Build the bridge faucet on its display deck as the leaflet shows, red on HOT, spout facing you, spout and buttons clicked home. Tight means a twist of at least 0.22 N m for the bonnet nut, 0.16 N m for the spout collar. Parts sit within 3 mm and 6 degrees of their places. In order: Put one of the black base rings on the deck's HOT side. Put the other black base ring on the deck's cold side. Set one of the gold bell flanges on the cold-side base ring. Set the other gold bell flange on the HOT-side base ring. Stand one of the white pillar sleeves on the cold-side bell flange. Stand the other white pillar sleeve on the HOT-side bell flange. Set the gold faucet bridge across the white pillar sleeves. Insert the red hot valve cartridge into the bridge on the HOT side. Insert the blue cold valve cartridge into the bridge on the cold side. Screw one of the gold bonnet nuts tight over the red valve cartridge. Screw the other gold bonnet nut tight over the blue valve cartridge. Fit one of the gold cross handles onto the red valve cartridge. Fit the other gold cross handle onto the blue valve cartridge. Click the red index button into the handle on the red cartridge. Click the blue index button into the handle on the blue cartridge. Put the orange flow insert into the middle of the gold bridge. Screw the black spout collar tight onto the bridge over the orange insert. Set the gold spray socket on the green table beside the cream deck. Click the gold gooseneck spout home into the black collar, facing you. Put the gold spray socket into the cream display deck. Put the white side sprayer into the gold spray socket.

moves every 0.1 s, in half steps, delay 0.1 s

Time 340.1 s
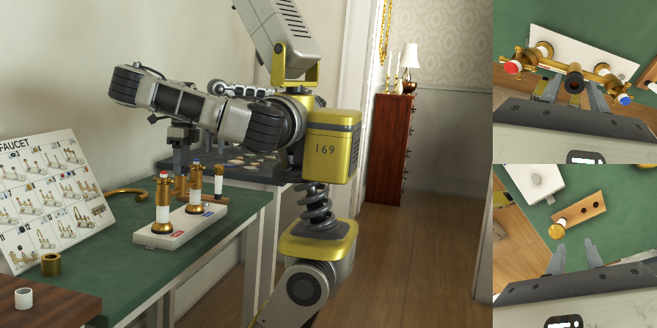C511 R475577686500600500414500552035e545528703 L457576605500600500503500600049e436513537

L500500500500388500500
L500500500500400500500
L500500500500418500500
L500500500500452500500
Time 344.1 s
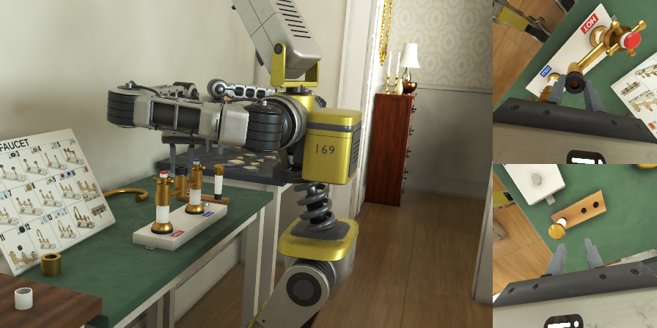C511 R475577686500600500414500552035e545528703 L457577605500600500400500495035e434526537

L499500502500548500500
L499500502500518500500
hold
hold
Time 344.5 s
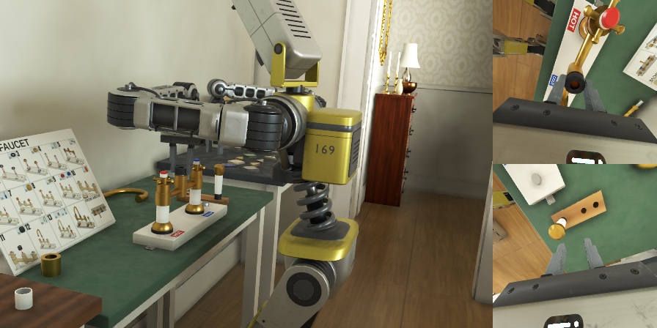C511 R475577686500600500414500552035e545528703 L457577605500600500401500517035e434526537

L499500502500498500514
hold
hold
L500498500500500500500
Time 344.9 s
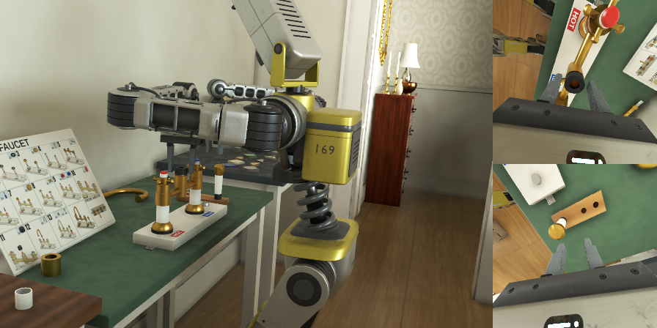C511 R475577687500600500414500552035e545528703 L457577606500600500401500516049e434526537

L501498498500494500500
L501500498500466500500
L500502500500434500500
L500502500500408500500
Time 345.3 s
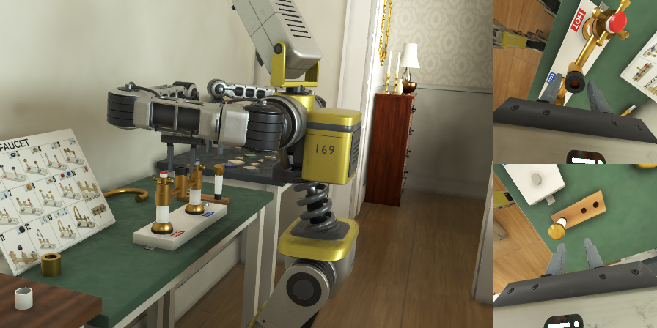C511 R475577686500600500414500552035e545528703 L457576606500600500400500492049e434526537

L500500500500392500500
L500500500500386500500
L500500500500386500500e502486501
L500500500500386500500
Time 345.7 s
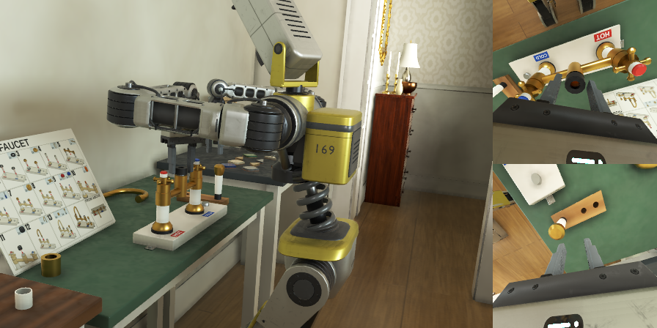C511 R475577686500600500414500552035e545528703 L457577606500600500438500421049e434524537

L500500500500384500500
L500500500500384500500
L500500500500384500500
L500500500500386500500
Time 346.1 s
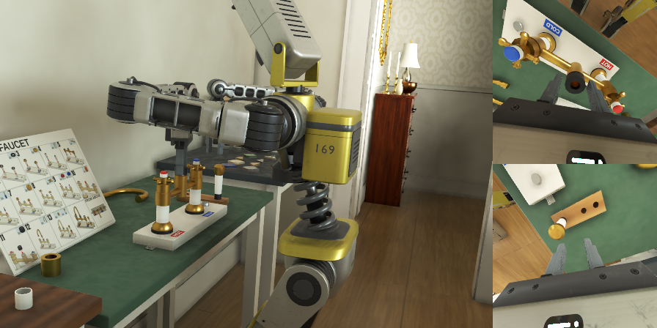C511 R475577686500600500414500552035e545528703 L457577606500600500520500402049e434523537

L500500500500386500500
L500500500500384500500
L500500500500384500500
L500500500500384500500e503482500
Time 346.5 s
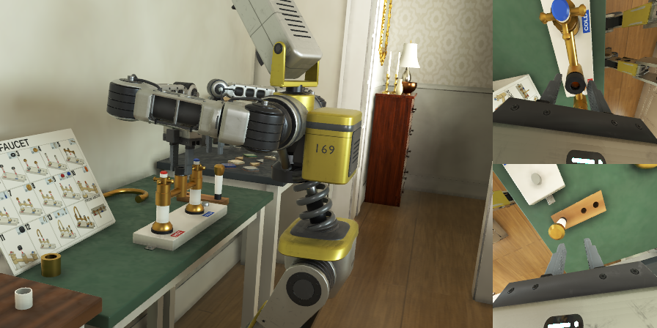C511 R475577687500600500414500552035e545528703 L457577606500600500587500451049e435521537

L500500500500384500500
L500498500499386502500
L500500500500386500500
L500500500500384500500
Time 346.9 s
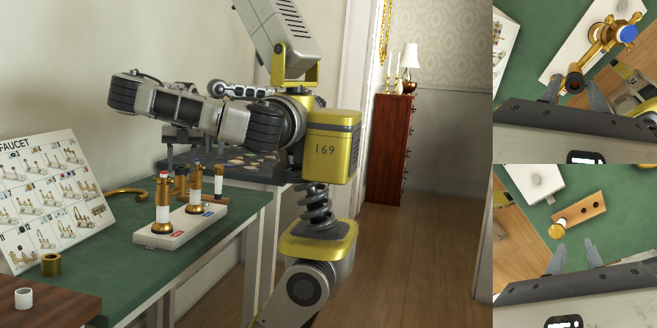C511 R475577687500600500414500552035e545528703 L457576606500600500594500534049e435518537

L500500500500384500500
L500500500499386502500
L500500500499386502500
L500500500500384500500
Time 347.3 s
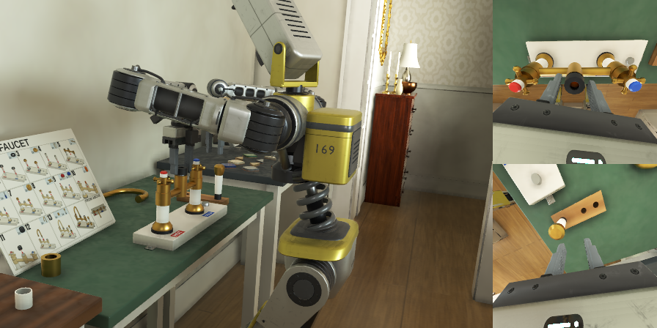C511 R475577687500600500414500552035e545528703 L457576606500600500536500593049e436515537

L500500500500384500500
L500500500500384500500
L500500500500388500500
L501500498500400500500e506478502
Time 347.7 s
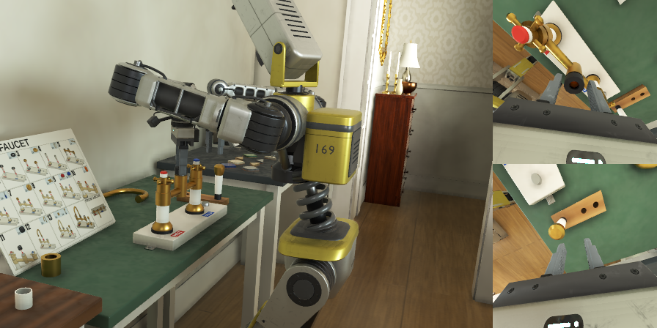C511 R475577687500600500414500552035e545528703 L457577606500600500453500588049e436512537

L500500500500418500500
L500500500499452502500
L500500500500482500500
hold
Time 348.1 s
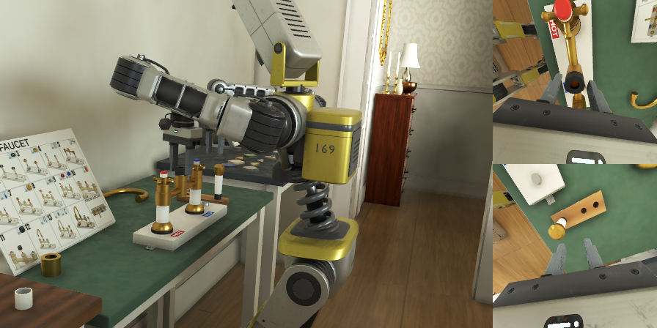C511 R475577687500600500414500552035e545528703 L457577606500600500423500563049e437509537

hold
L500500500500502500460
L500500500500500500460
L499500502500500500466
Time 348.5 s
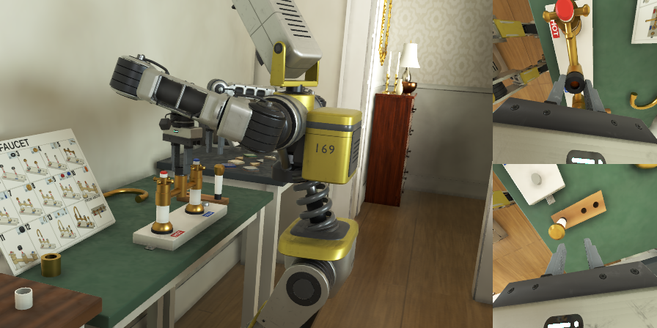C511 R475577686500600500414500552035e545528703 L457576605500600500423500564035e437510537

hold
L499500502500506500500
L499500502500534500500
L500500500500566500500
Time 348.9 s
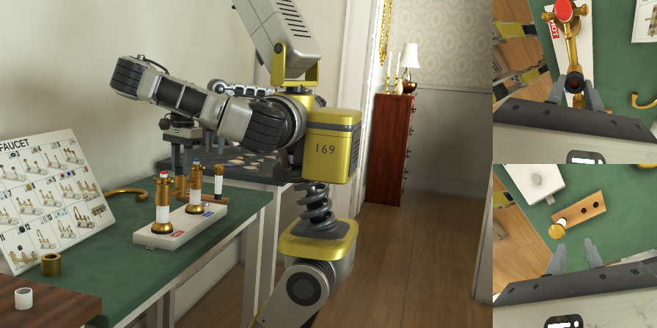C511 R475577686500600500414500552035e545528703 L457576605500600500430500571035e437510537

L500500500500592500500
L500500500500608500500
L499500502500614500500
L499500502500614500500
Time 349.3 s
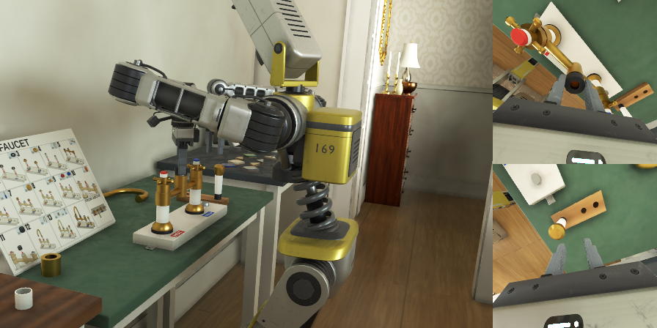C511 R475577686500600500414500552035e545528703 L457577605500600500498500600035e436514537

L499500502500614500500
L499500502500616500500
L500500500500616500500
L500500500500616500500
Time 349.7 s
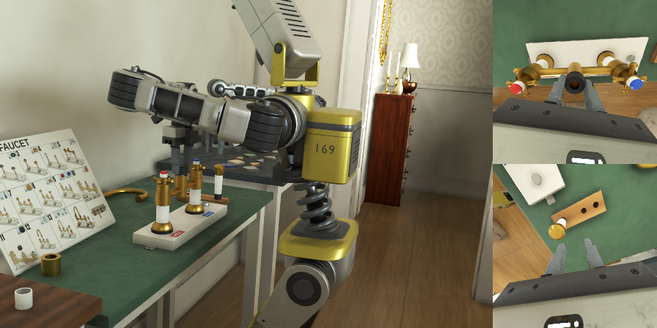C511 R475577686500600500414500552035e545528703 L457577605500600500574500567035e435517537

L499500502500616500500
L499500502500616500500
L499500502500614500500e500504503
L499500502500614500500
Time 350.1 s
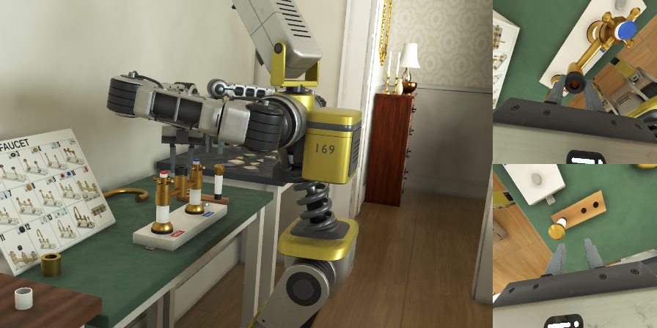C511 R475577686500600500414500552035e545528703 L457577605500600500599500488035e435520537

L500500500500616500500
L500500500500616500500
L500500500498616499500
L499500502498616499500
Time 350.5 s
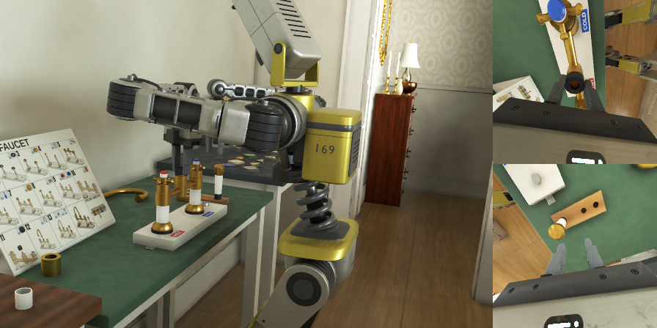C511 R475577687500600500414500552035e545528703 L457577605500600500555500417035e434522537

L499500502500616500500
L500500500500614500500
L500500500500614500500
L500500500500616500500
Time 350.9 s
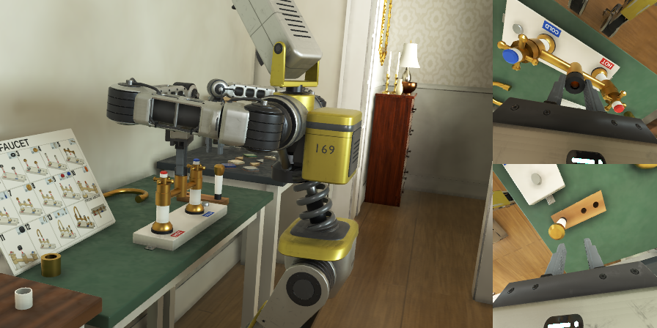C511 R475577687500600500414500552035e545528703 L457577605500600500474500404035e434524537

L500500500500616500500
L500500500500616500500
L500500500500616500500e500498500
L500500500500612500500
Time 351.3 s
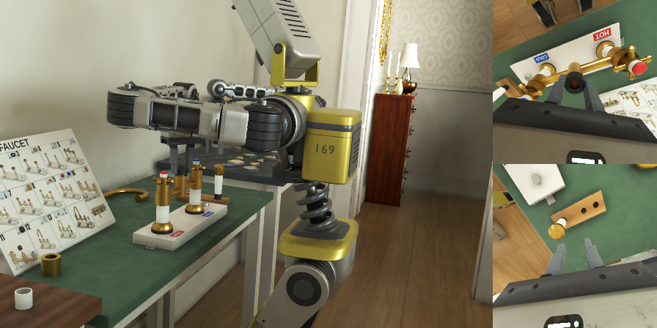C511 R475577687500600500414500552035e545528703 L457577605500600500410500457035e434525537

L500500500500600500500
L500500500500584500500
L500500500500550500500
hold
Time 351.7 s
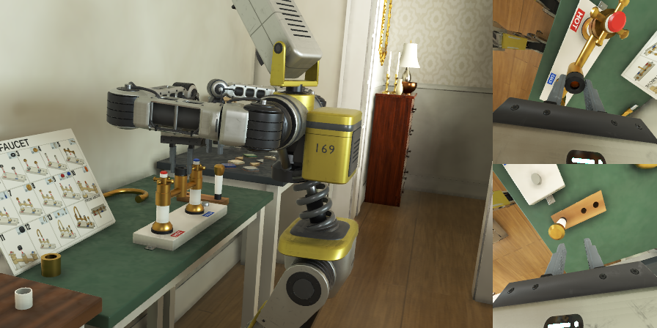C511 R475577686500600500414500552035e545528703 L457577605500600500401500515035e434526537

hold
hold
L500500500500500500514
hold
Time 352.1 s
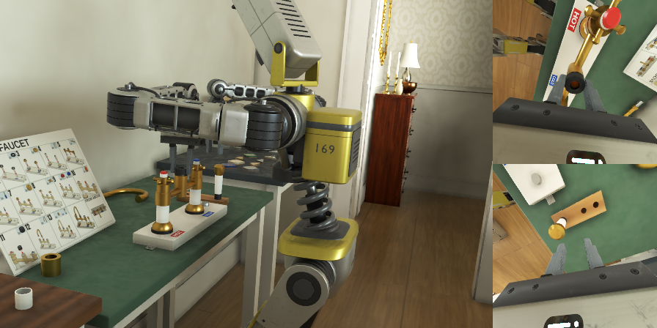C511 R475577686500600500414500552035e545528703 L457577605500600500401500516049e434526537

hold
hold
L500500500500482500500
L500500500500450500500
L500500500499420502500
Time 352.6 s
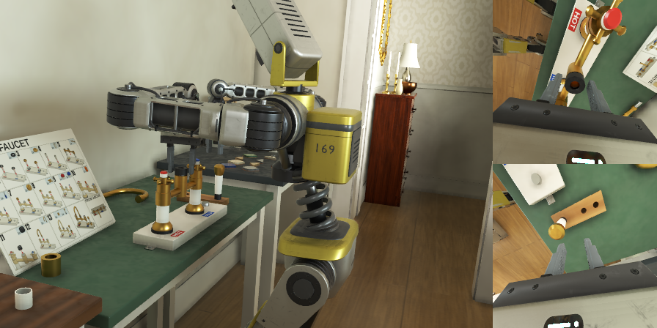C511 R475577687500600500414500552035e545528703 L457577605500600500400500506049e434526537

L500500500499400502500
L502500501500388500500
L500500500501384498500
L499500502500384500500
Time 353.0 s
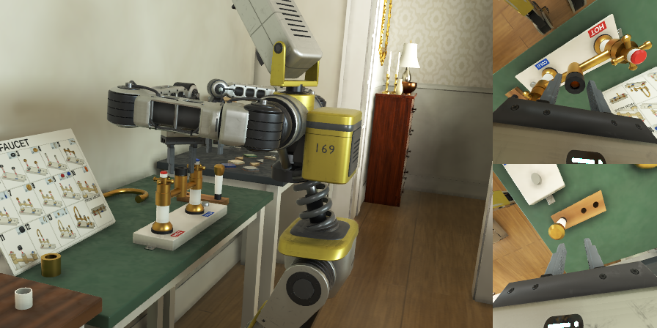C511 R475577687500600500414500552035e545528703 L457577605500600500423500436049e434525537

L500500500500386500500
L500500500500386500500e501486498
L500500500500384500500
L500500500500384500500
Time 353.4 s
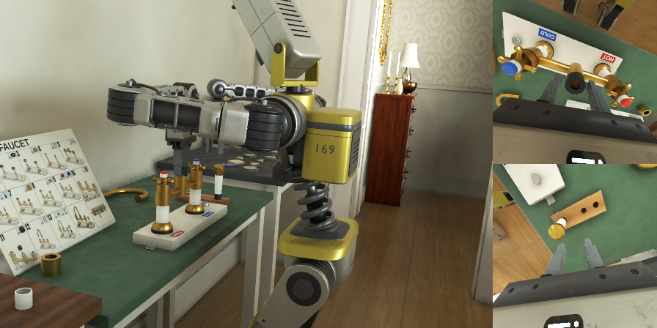C511 R475577686500600500414500552035e545528703 L457577605500600500498500400049e434523537

L500500500500384500500
L500500500500384500500
L500500500499386502500
L500500500499386502500
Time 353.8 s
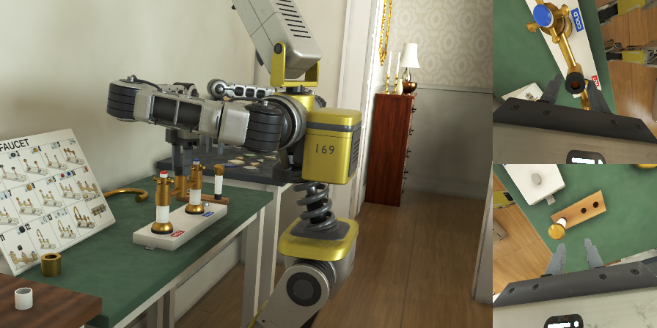C511 R475577687500600500414500552035e545528703 L457577606500600500575500434049e435521537

L500500500500384500500
L500500500502384501500
L500500500502384501500e503482500
L500500500500386500500
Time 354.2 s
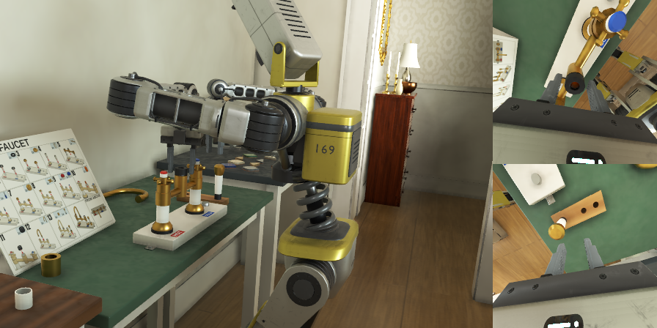C511 R475577686500600500414500552035e545528703 L457577606500600500599500514049e435519537

L500498500500386500500
L500500500500384500500
L500500500500384500500
L500500500500384500500
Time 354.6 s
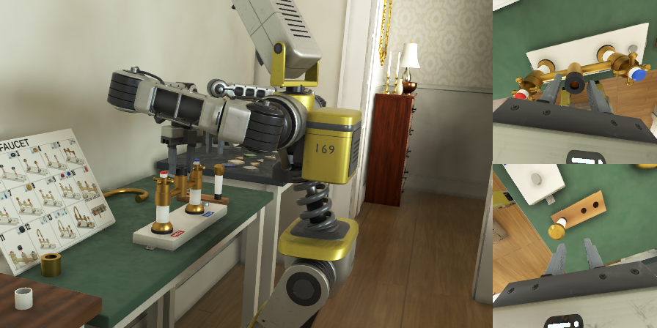C511 R475577686500600500414500552035e545528703 L457577606500600500554500584049e435516537

L500500500500386500500
L500500500500386500500
L500500500500384500500e506478502
L500500500500392500500
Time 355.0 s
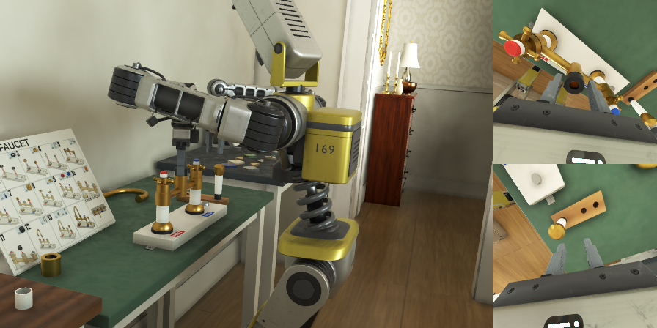C511 R475577686500600500414500552035e545528703 L457577606500600500472500596049e436513537

L500500500500406500500
L500500500500434500500
L500500500500470500500
hold
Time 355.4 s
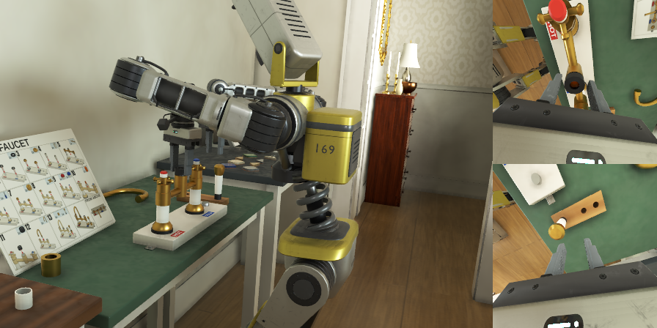C511 R475577687500600500414500552035e545528703 L457577606500600500423500564049e437510537

L500500500500500500500
hold
L500500500500500500493
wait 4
L500500500500500500493
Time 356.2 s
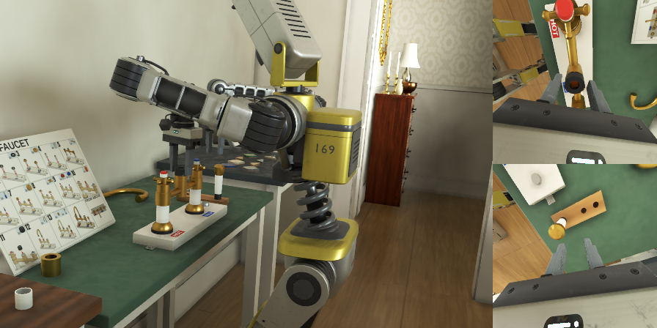C511 R475577687500600500414500552035e545528703 L457577605500600500423500563042e437510537

hold
L500500500500500500493
hold
L500500500500500500493
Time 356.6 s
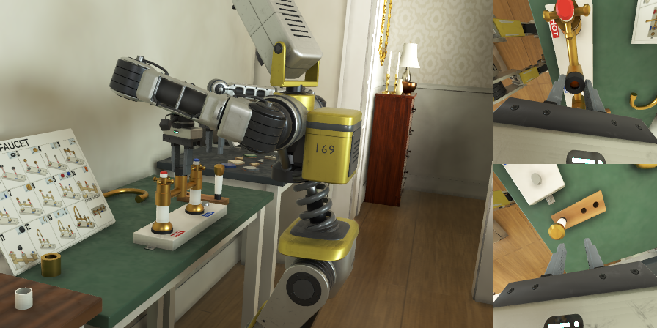C511 R475577686500600500414500552035e545528703 L457577605500600500423500563035e437510537

L500500500500518500500
L500500500500550500500
L500500500500580500500
L500500500500600500500
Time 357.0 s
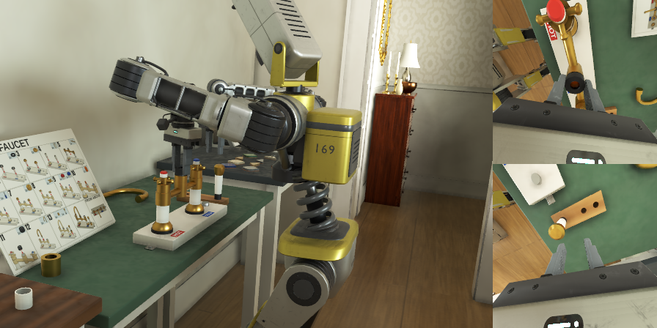C511 R475577686500600500414500552035e545528703 L457577605500600500440500580035e436512537

L500500500500612500500
L500500500500616500500
L500500500500616500500
L500500500500616500500
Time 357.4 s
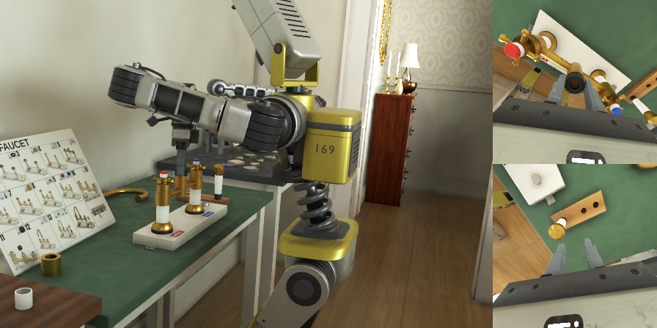C511 R475577686500600500414500552035e545528703 L457577605500600500519500598035e435516537

L500500500500616500500
L500500500500614500500
L502500501500614500500
L502500501500616500500
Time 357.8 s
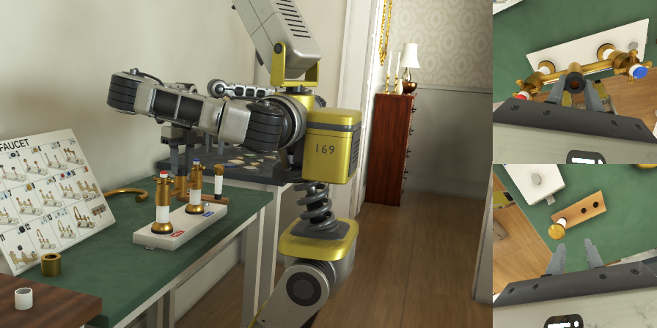C511 R475577686500600500414500552035e545528703 L457577605500600500586500550035e435519537

L502500501500616500500
L502500501500616500500e500504503
L502500501498616499500
L502500501500616500500
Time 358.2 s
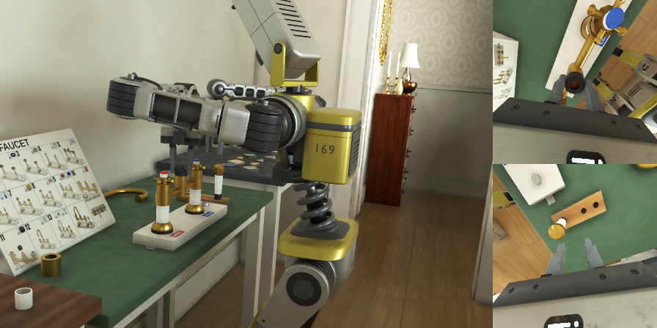C511 R475577686500600500414500552035e545528703 L457577605500600500594500467035e435521537

L502500501500616500500
L502500501498616499500
L502500501500616500500
L502500501500616500500
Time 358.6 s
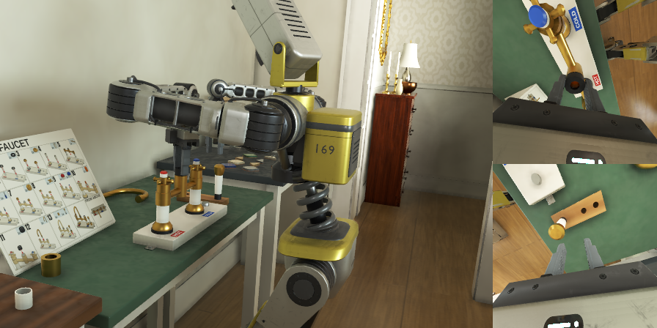C511 R475577686500600500414500552035e545528703 L457577605500600500537500407035e434523537

L502500501498616499500
L502500501500616500500
L502500501500616500500
L502500501498616499500
